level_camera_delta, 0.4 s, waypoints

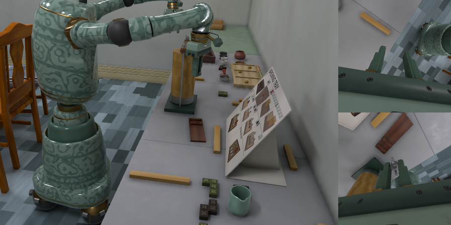R 122 371 1117, -1 100 0, -55 -1 -84, 16. L 44 352 1804, 7 92 -37, -98 -1 -21, 38. Base. Camera 618, 2 44 90, 100 -4 0

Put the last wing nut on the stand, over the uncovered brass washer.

R475404578500449501485 L500500500500500500501
